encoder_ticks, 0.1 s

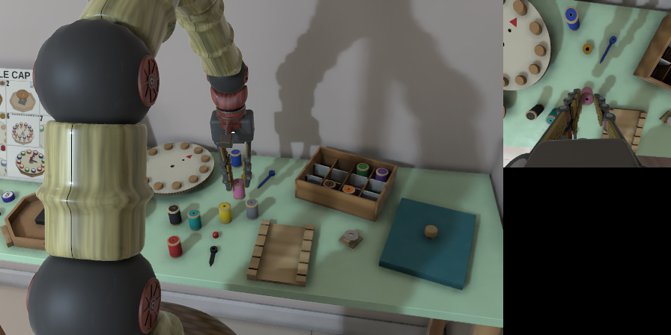R joints -9 31 34 77 0 37 -6, 650 99 90, 0 0 -100, 26 -96 1, 28. Torso joints 277. Base. Camera -217 -280 843, 74 29 -61, 33 -94 -5
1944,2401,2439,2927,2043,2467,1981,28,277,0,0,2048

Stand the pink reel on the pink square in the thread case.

1964,2379,2419,2927,2049,2515,1956,1,277,0,0,2048
